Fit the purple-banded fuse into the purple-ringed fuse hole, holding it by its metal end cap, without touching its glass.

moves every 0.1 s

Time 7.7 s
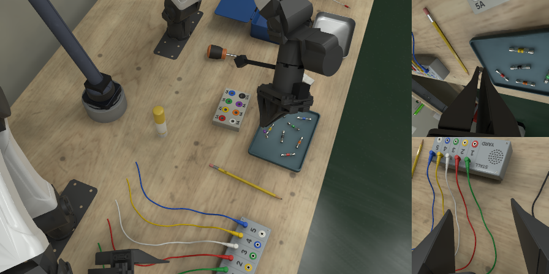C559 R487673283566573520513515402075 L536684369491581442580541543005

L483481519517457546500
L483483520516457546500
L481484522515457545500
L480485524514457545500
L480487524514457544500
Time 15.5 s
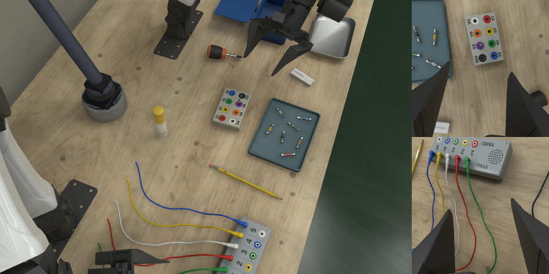C559 R487673283566573520513515402075 L534672401463584461424497565074

done
